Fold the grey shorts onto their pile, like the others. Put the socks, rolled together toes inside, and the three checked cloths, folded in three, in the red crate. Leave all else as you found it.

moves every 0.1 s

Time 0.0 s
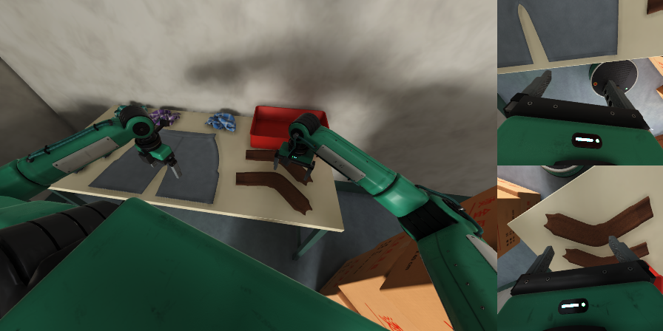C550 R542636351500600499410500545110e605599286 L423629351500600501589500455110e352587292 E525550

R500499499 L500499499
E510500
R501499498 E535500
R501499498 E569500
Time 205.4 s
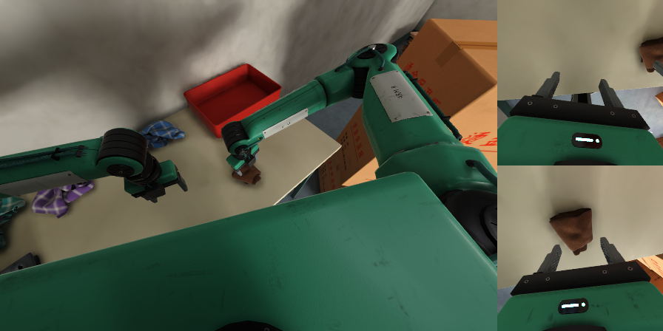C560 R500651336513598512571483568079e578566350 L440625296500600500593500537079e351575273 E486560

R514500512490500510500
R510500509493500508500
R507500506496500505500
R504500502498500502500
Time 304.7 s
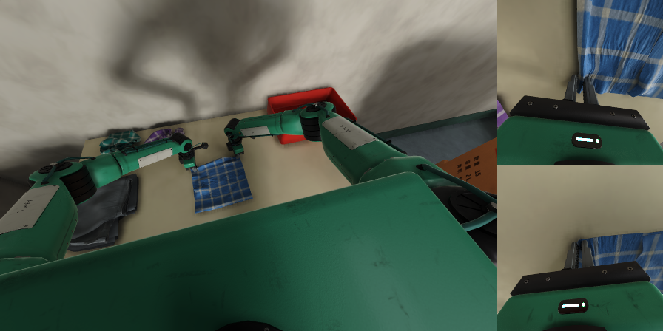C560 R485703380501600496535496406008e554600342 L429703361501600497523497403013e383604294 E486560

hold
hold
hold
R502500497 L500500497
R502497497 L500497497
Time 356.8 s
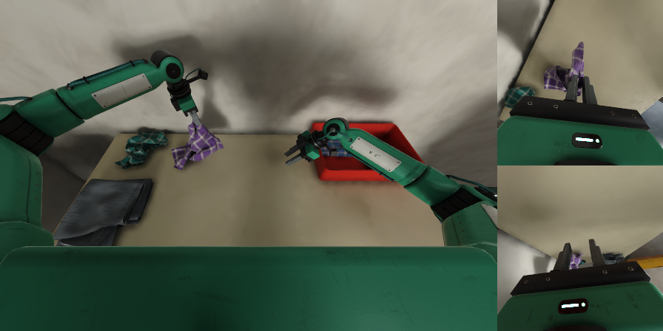C555 R541645358438578502497500400036e634605286 L451614382514599506539500408010e374567316 E500554

R506497489500501506500 L510475475499510502500
R505497489500501506500 L510475475499509502500
R504496489500501506500 L510475475499508502500
R505496488500501506500 L511476474499508502500
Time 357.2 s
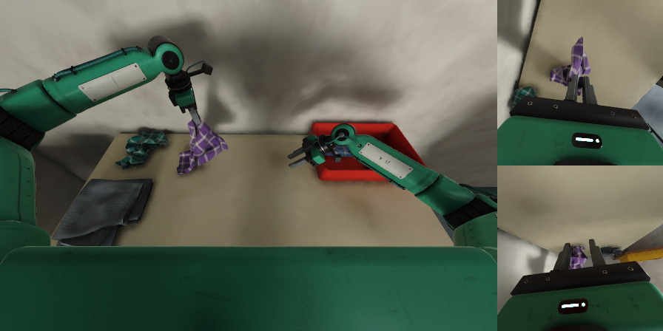C555 R543644354431572504495500400036e638605279 L455603371512599504526500403010e373562316 E500554

R504496487500501506500 L512477474499509502500
R504497487500501505500 L513477474500509502500e504487503
R504497487500501505500 L513477474500508502500e504486503
R504496487500501506500 L514477473499508502500
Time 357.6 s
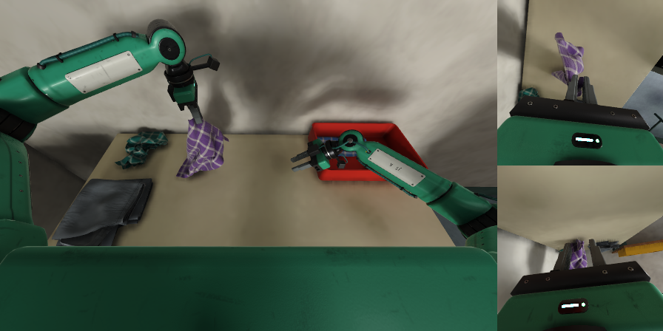C555 R545642349425566505493500400036e642604273 L461593360509600502514501401011e374556317 E500554

R503496487500501506500 L515478473499508502500
R503495488501501506500 L516479474499508502500
R502497488500501505500 L514482476499508502500
R502497489500501504500 L512485479500507502500
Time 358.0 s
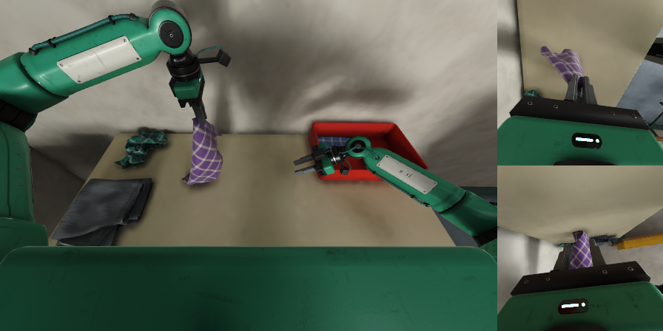C555 R546641345421561506492500400036e645603266 L466586351506600500503500400011e378552319 E500554

R500497491500501503500 L508489485500504501500
R500498494 L505493490500503500500
R500499498500500501500 L502496494
R499499499
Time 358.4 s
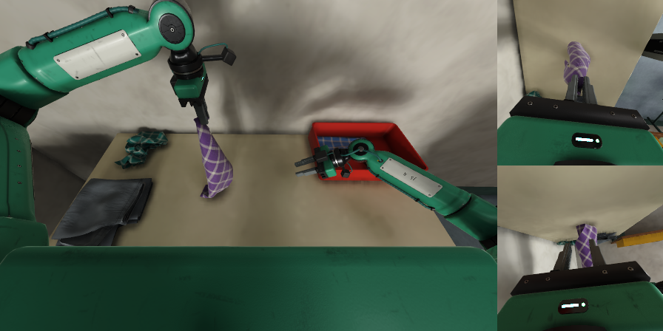C555 R547640342419558507491500400036e646602264 L469583346505600500498500400011e380550321 E500554

hold
L499500499
hold
hold
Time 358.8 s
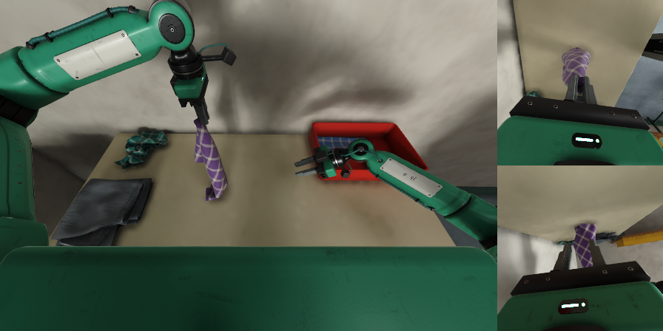C555 R547640342419558507491500400036e646602263 L469583346505600500498500400011e380550320 E500554

R499499499
R498499499 L499500499
hold
hold
